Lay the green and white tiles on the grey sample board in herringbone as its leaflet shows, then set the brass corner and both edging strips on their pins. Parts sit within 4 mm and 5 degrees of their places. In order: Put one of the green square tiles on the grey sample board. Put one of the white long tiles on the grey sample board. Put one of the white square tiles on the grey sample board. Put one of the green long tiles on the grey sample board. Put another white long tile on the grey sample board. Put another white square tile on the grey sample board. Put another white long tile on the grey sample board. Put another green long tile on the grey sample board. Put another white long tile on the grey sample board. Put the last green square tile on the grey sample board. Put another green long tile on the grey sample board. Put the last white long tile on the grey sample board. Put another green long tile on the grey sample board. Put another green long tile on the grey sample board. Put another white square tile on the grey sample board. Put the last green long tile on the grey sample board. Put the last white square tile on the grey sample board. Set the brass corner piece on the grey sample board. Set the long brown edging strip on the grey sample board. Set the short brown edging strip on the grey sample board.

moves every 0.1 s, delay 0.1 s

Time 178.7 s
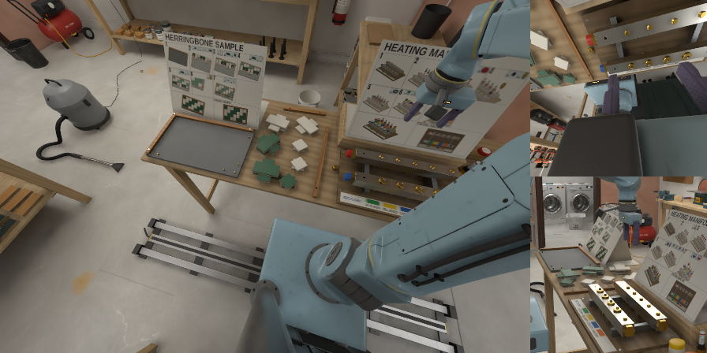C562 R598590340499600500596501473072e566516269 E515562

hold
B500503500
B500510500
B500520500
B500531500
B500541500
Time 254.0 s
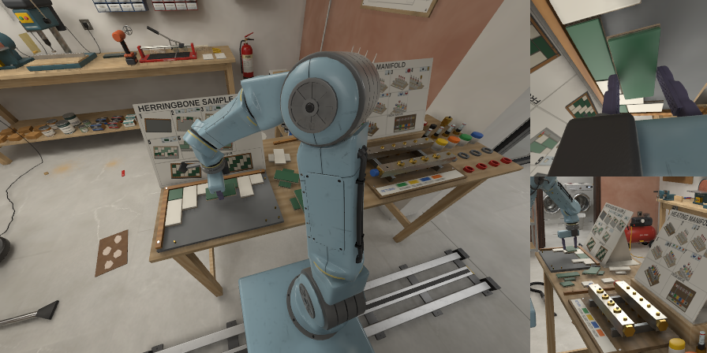C548 R458620346498600507525507403048e520526304 E485547

R484519501
R496511500
hold
hold
hold
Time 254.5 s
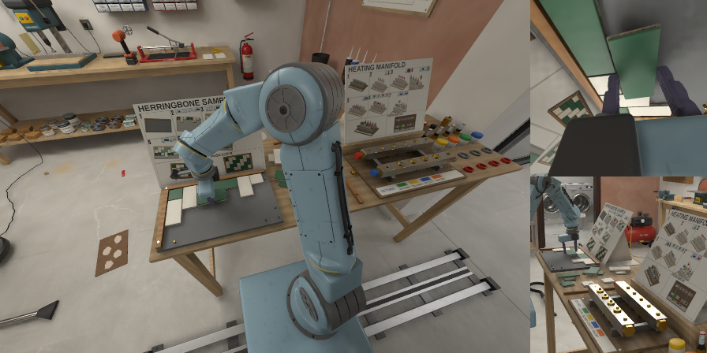C548 R452627347498600508525508403048e513530311 E485547

hold
R500500501500500499500
R499501501500501499500
R499503500
R500504500
R500505500
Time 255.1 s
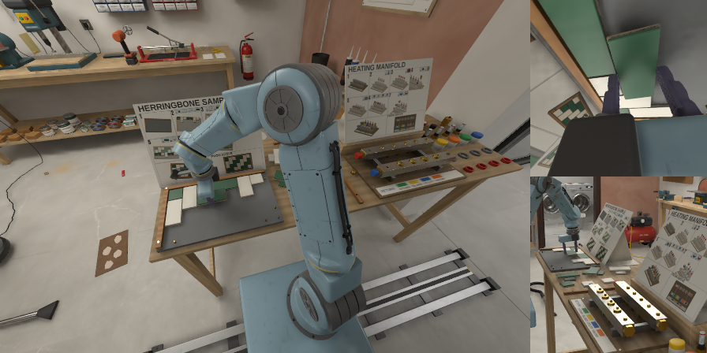C548 R451627347499600508524508403048e513531311 E485547

R499504501
R497503501
R498502501
R499502500
hold
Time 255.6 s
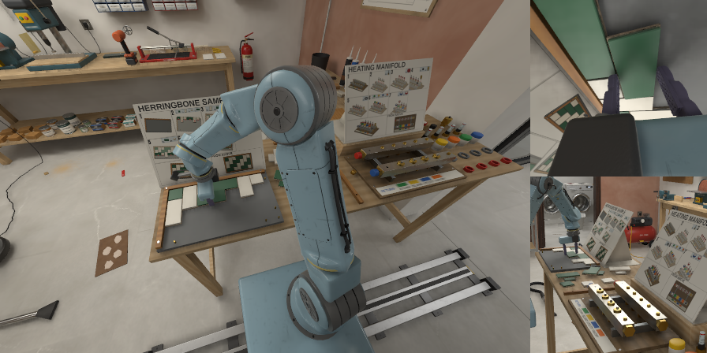C548 R451629347499600508524508403048e512532312 E485547

R500500500
hold
hold
R500500500500500499510
R500500500500500499508
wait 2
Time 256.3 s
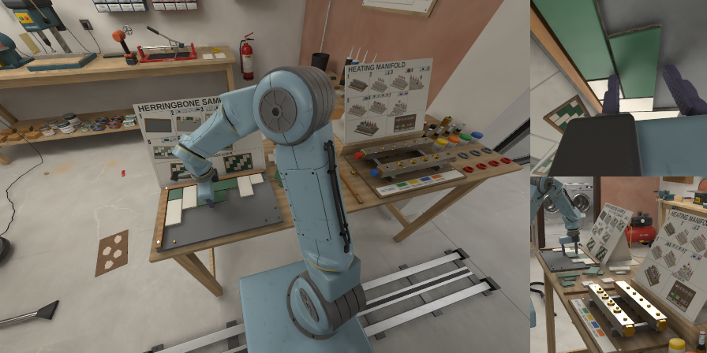C548 R451630347500600508524508403056e511532312 E485547

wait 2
R502491501
R507481504500499500500
R518476510499495500500
R529478516499490500503
R540483522499483500500e530492496
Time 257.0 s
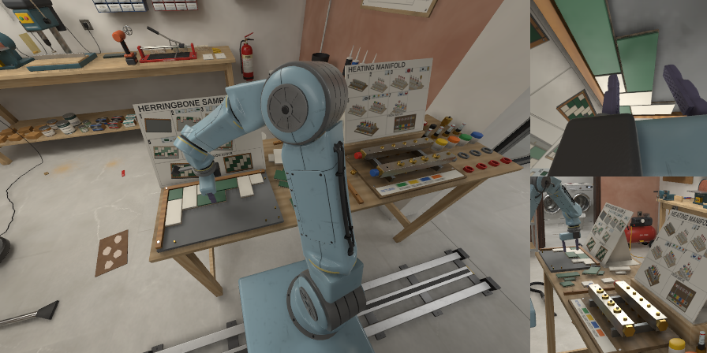C548 R455623350499600508527508404056e516529310 E485547

R548488526498476499500e532495500
R551495528498471499500e530498503
R549498527498468499500e527500505
R546500527498468498500e525502509
R545501528499468498500e524504512
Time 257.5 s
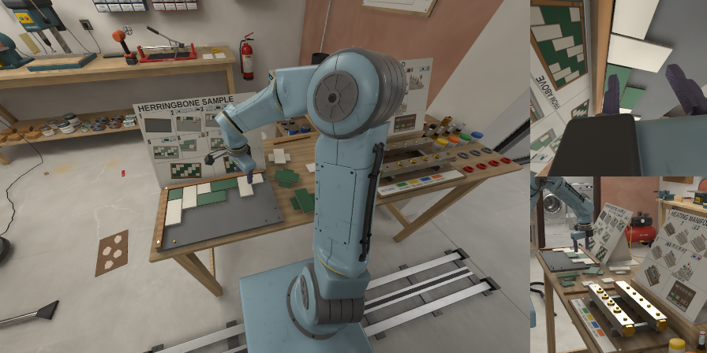C548 R479617363497600504567505426059e531527309 E485547

R544501530499467498500e524506514
R544500533499467498500e524509518
R538500539499470498500e522514524
R532502543499472498500
R522508542500477498500
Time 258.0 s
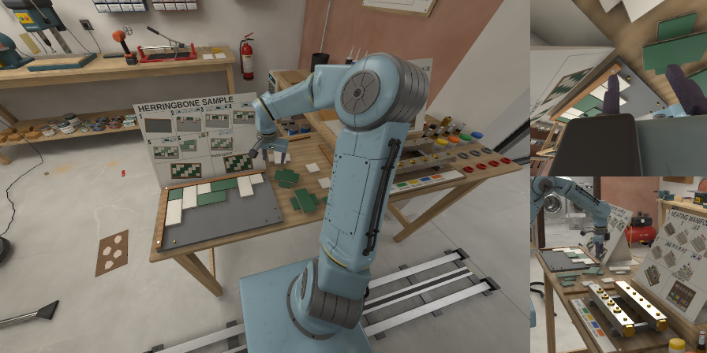C548 R503617381498600501597502477059e545531318 E485547

R514514535500484498500
R506517522500491499500
R502517510
R500510502
R499503501
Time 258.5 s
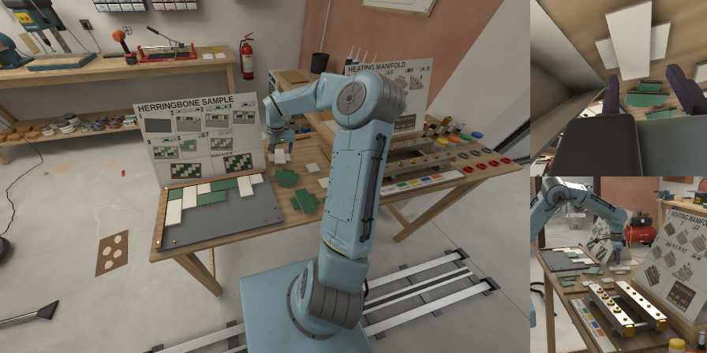C548 R510624396500600500600500503059e549540331 E485547

R499500500
hold
hold
hold
R499506500
R499512500500499500500
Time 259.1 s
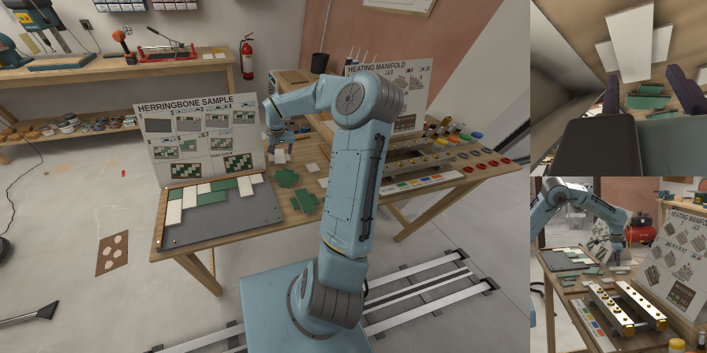C548 R510625396500600500600500502059e549541332 E485547

R499513499
R500511499
R500508500
R500505500
R500502500
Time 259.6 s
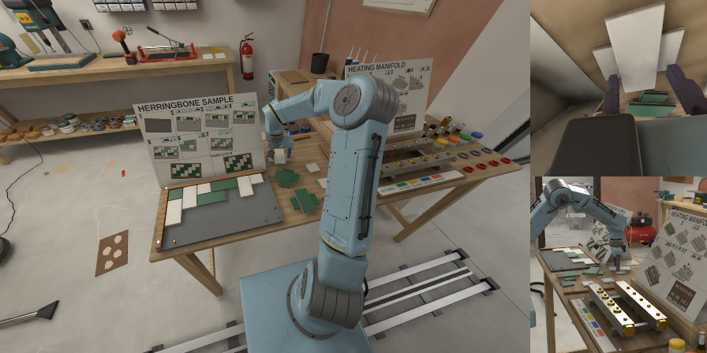C548 R510631396500600500600500503059e549542334 E485547

hold
R500500500500500500482
hold
hold
hold
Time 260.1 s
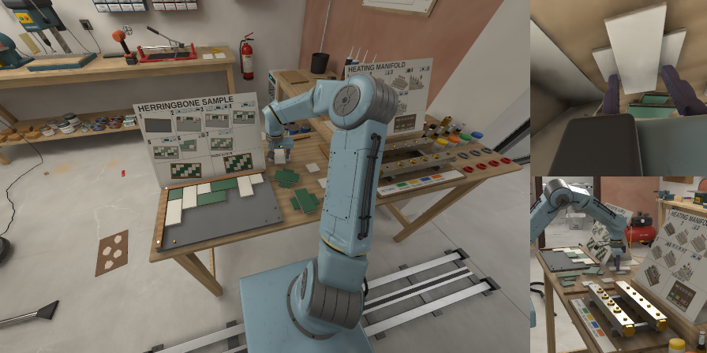C548 R510631396500600500600500503049e549543334 E485547

hold
hold
R500500500500500500490
hold
hold
hold
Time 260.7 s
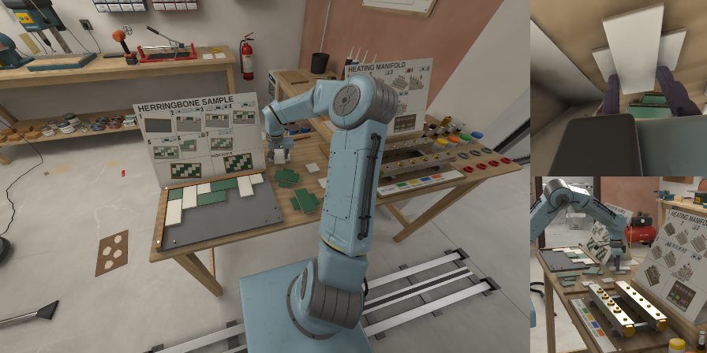C548 R510631396500600500600500503048e549543334 E485547

hold
R500491499
R500480497
R503472489e504486482
R505472480500499500500
R502480467500498500500
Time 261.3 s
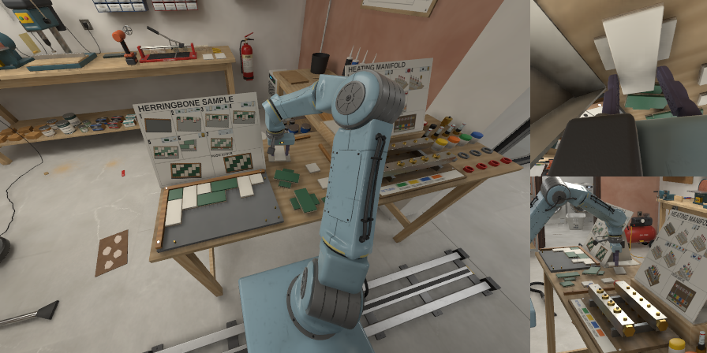C548 R510624394500600500600500503048e549539330 E485547

R495491457500496500500
R484498453500496500500
R472499453500495500500
R463499454499494500500
R460498455499494500500e484491482
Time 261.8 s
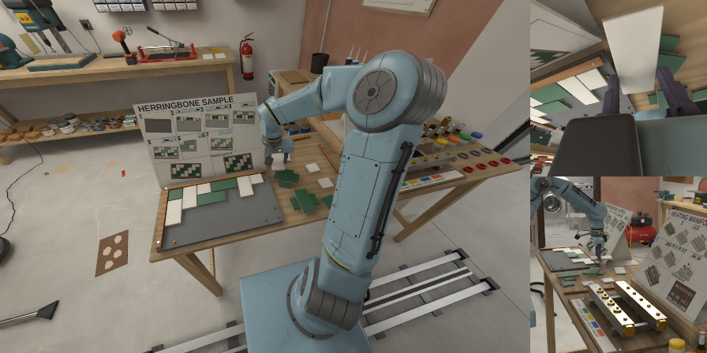C548 R506619374500600501600500509048e546528312 E485547

R459499458500495500500e485494486
R457500458500495500500
R456503459500495500500
R457506461500495500500
R463511465499496500500
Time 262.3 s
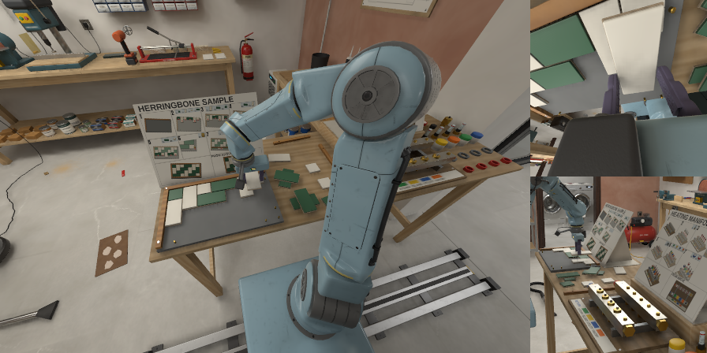C548 R481619348500600501598500520048e536525305 E485547

R470516472499497501500
R482518483
R491516491
R497509497
hold
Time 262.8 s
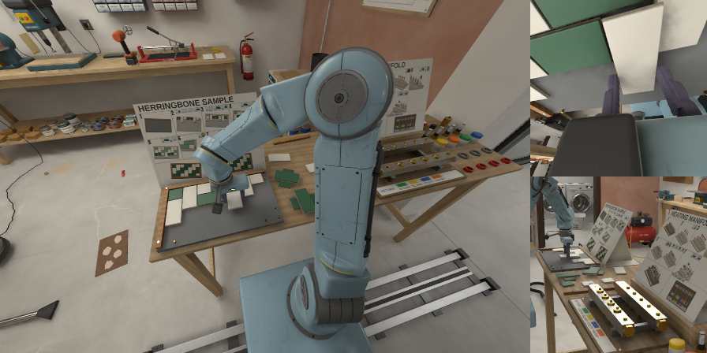C548 R467627335500600500597500524048e528527309 E485547

hold
hold
R500500500
R499501500501500500500
R499503500
R500504499
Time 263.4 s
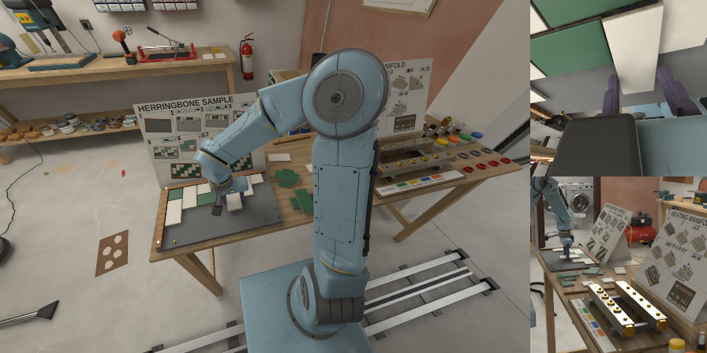C548 R467628335500600500597500524048e528527310 E485547

R500505500
R499504501
R499503502
hold
R500501501
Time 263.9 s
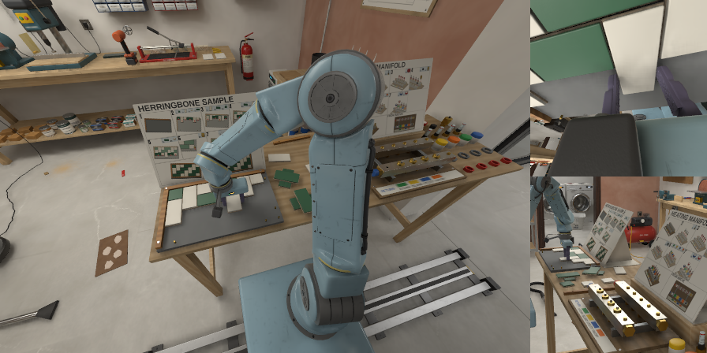C548 R467630335500600500597500524048e527528311 E485547

hold
hold
R500501500500500500510
R500501500500500500508
hold
hold
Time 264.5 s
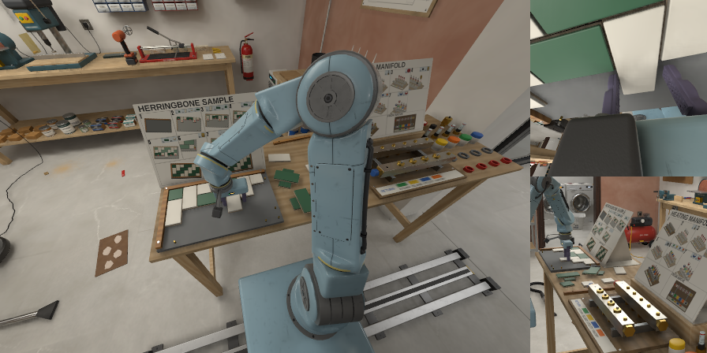C548 R467631335500600500597500524058e527528312 E485547

hold
hold
R503490501
R509480501500501500500
R524476502500505500500e519488474
R538478505500511500503
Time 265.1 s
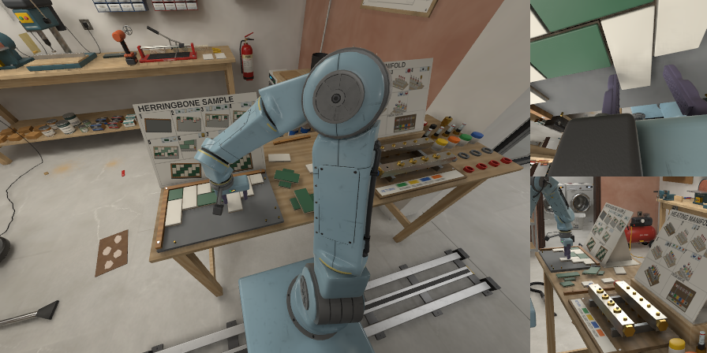C548 R469626336500600500597500524056e529526308 E485547

R551484507500518500500
R559490506500525500500
R562496507500530500500
R561499507499532500500
R560501507499533500500
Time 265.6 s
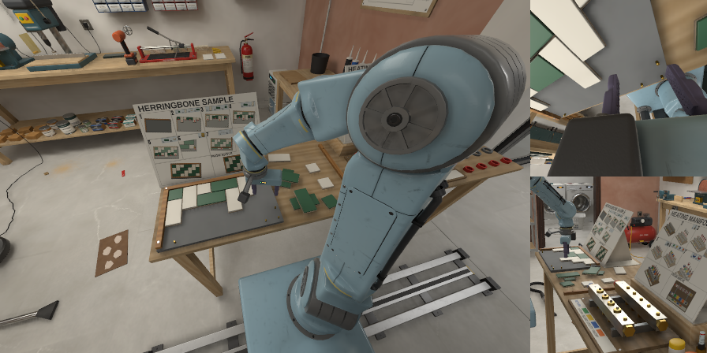C548 R496619339500600501599501486059e535520285 E485547

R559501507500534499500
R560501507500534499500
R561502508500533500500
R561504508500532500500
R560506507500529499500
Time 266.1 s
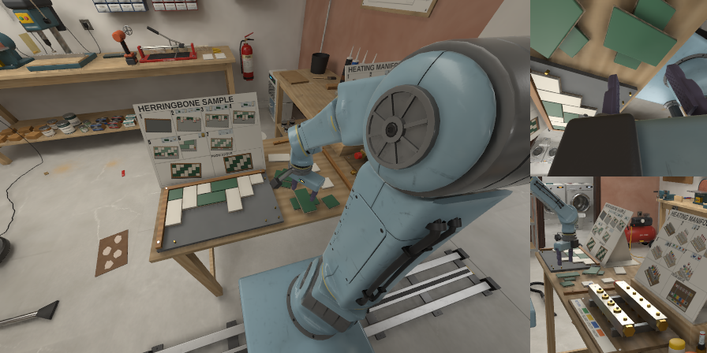C548 R529619343499600500572501430059e536519278 E485547

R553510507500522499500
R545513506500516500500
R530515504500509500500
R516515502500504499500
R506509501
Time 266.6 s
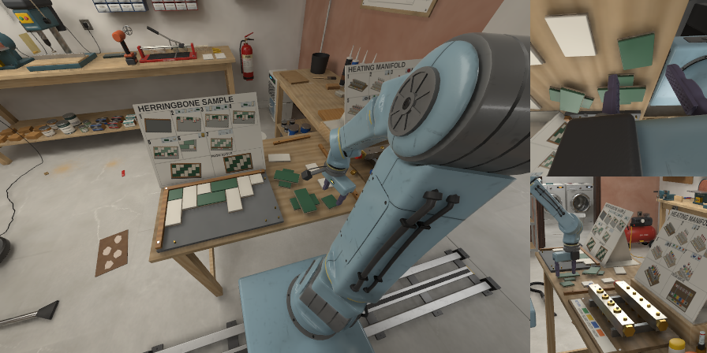C548 R555625346499600500541501409059e545520285 E485547

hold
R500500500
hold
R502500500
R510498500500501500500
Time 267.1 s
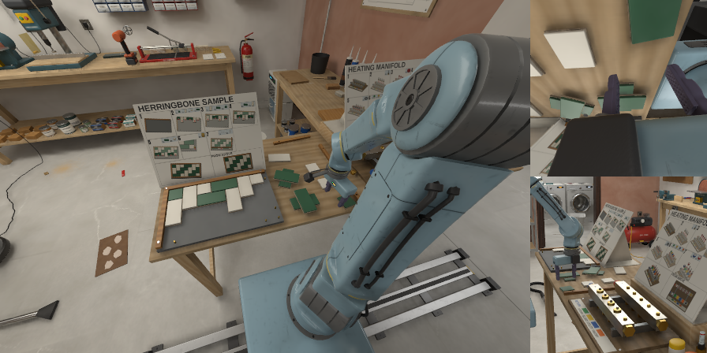C548 R556628346500600500540500408059e547520287 E485547

R520496501
R523499501500501500500
R520503500500502500500e513502503
R512503500e510502502
R504501500500500500500
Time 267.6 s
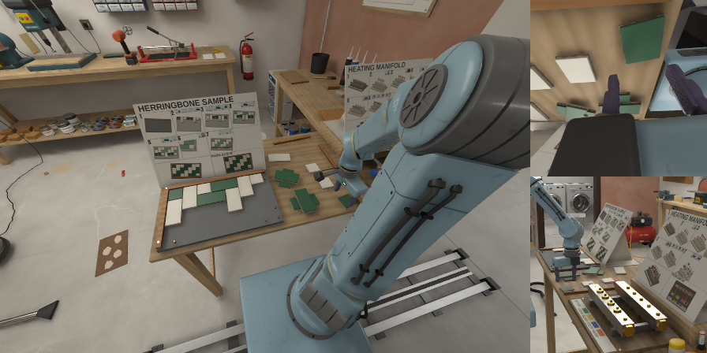C548 R565627346500600500538500407059e550521287 E485547

hold
hold
R505499501
R510498501
R512499501
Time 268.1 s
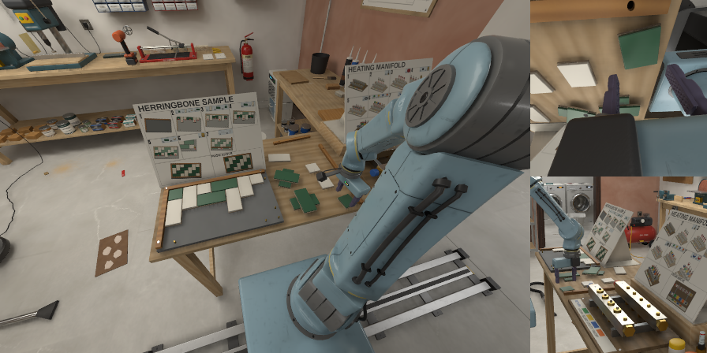C548 R567627347500600500538500408059e551521288 E485547

R510501501
R506502500
R502501500
hold
R500500500500499500500
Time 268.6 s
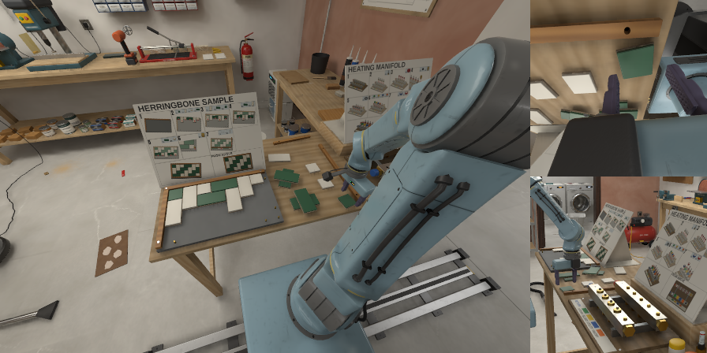C548 R571628347500600500538500408059e553522288 E485547

hold
hold
R500506500
R500511500
R500513500
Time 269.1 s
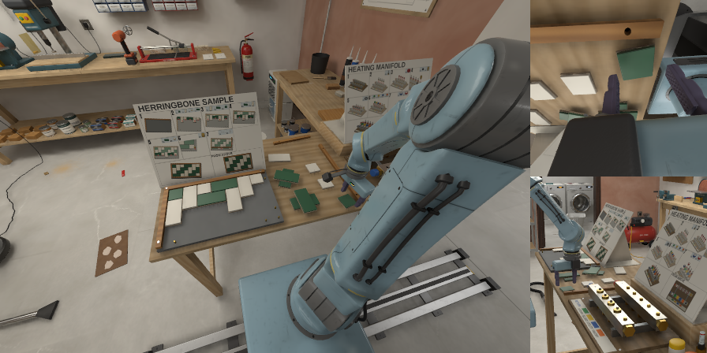C548 R571629347500600500539500408059e554522289 E485547

R500510499
R500507499
R500505500
hold
R500501500
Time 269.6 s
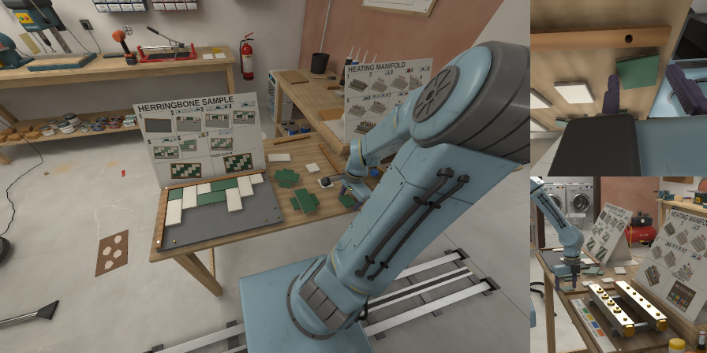C548 R571634347500600500539500408059e557523292 E485547

R500500500500500499482
hold
hold
hold
hold
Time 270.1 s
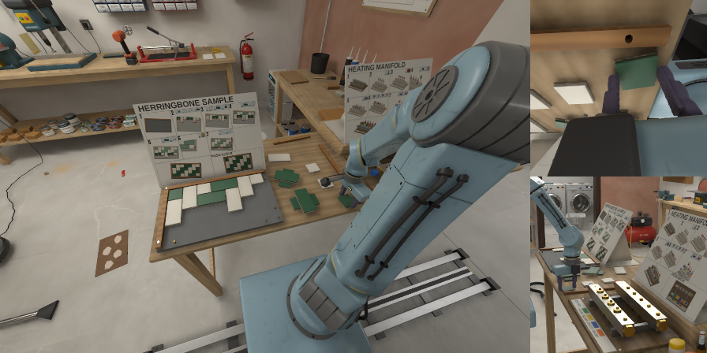C548 R571634347501600500539500408048e556523292 E485547

hold
hold
R500500500500500500490
hold
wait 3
R497490501
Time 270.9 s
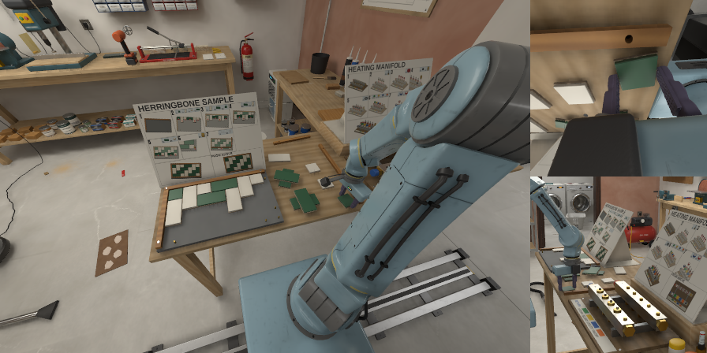C548 R571634347501600500539500408048e556523292 E485547

R491480501
R476475503500501500500
R462475506501502501500
R449479507501502501500
R442485508502503501500
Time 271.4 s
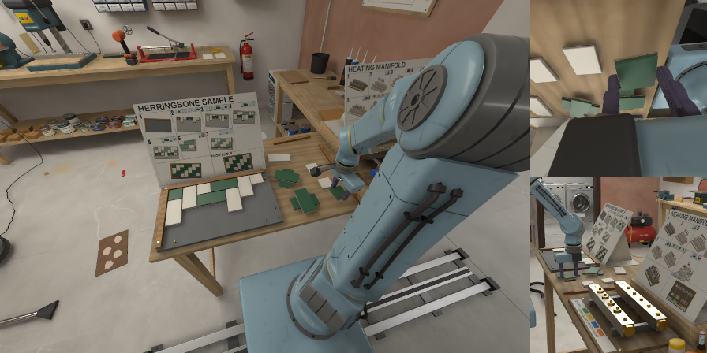C548 R559623349500600501537501407048e548520286 E485547

R439491509502504501500
R438494509502504502500
R438496510503504502500
R438498510503504501500
R437500509502504501500
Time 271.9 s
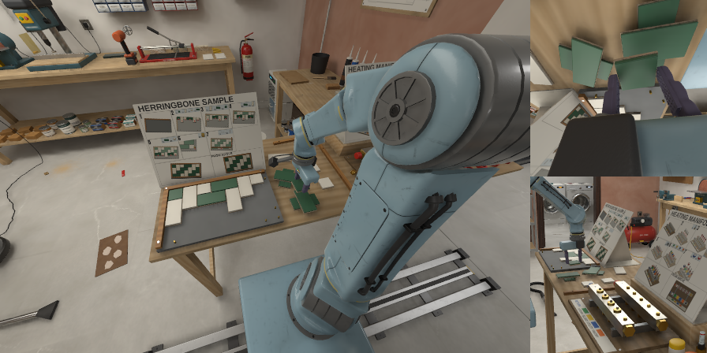C548 R525618353499600505530505405048e540520285 E485547

R438503509502503501500
R444509509502502501500e499508533
R453515508502502501500
R470518505
R484518502
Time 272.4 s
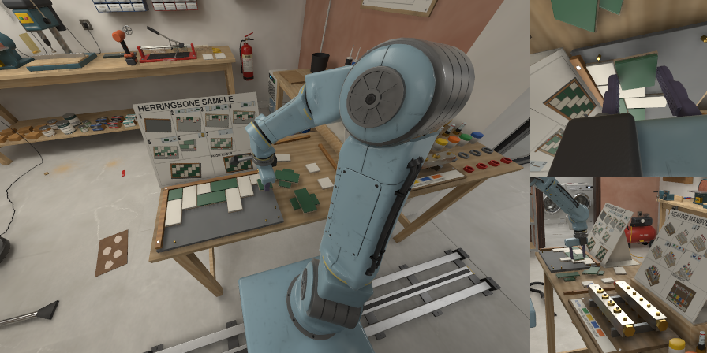C548 R496623357498600508525508403048e538523299 E485547

R496511501
hold
hold
R500500500
R499501501
R499502501500500499500
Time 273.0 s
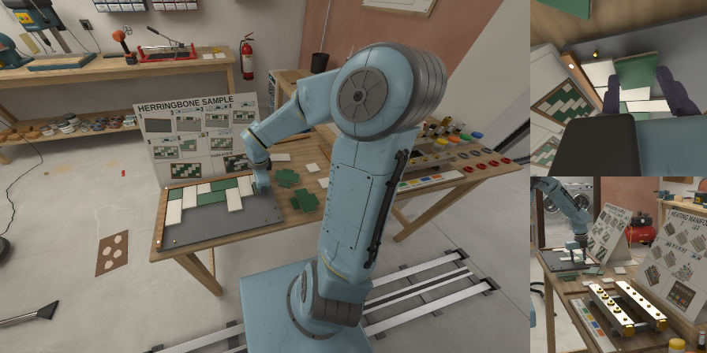C548 R494626358498600508525508403048e537525304 E485547

R499503501
R500504500
R500505500
R498505501
R497504502
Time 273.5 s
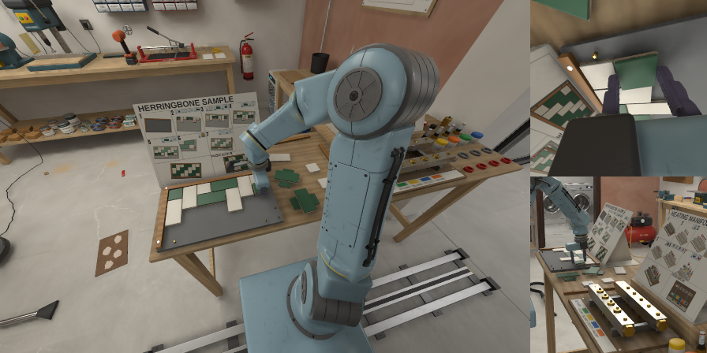C548 R494628358499600508525508403048e536525306 E485547

R498502502
R499501501
hold
hold
R500501501501500500510
R500501501501500500508
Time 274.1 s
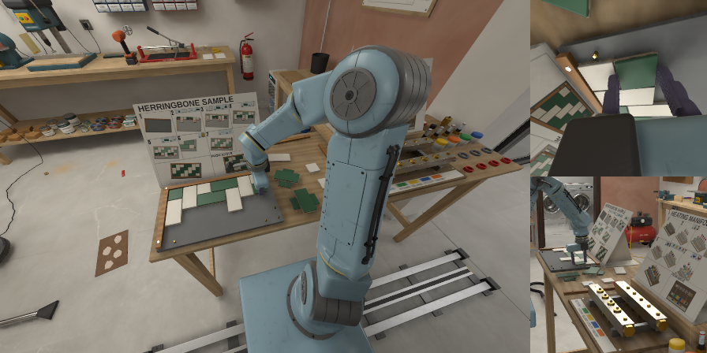C548 R493630359499600508525508403048e536526308 E485547

hold
R500500500500500500500
hold
hold
R502490501
R507481503500501500500
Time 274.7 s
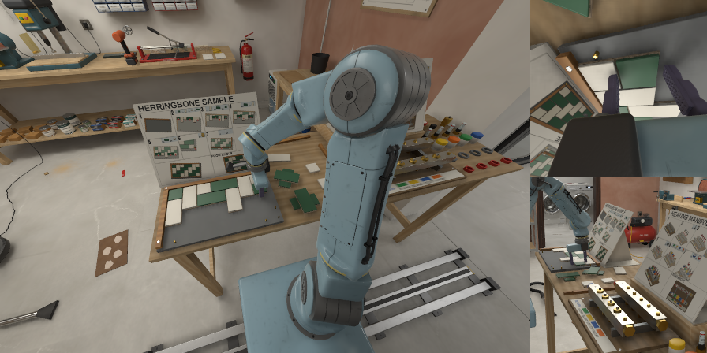C548 R493630359499600508525508404056e536526308 E485547

R520478510499507500500
R533482517497514500503
R542490522496522500500
R546499524496528500500e516504511
R544505523496526501500
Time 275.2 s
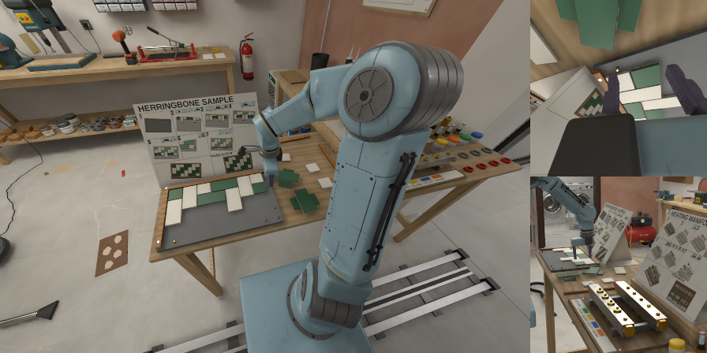C548 R506620366500600505505505400059e540524304 E485547

R537507519497520501500
R525509514499512500500
R516510509500506500500
R508507504
hold
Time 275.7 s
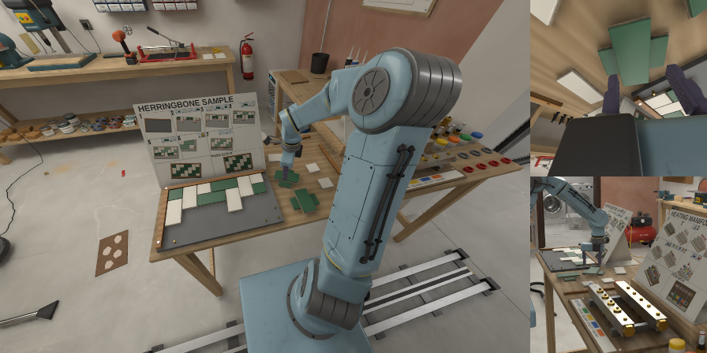C548 R523625375500600500473500404059e546528310 E485547

hold
hold
R499506500
R498511500499499500500
R499513501
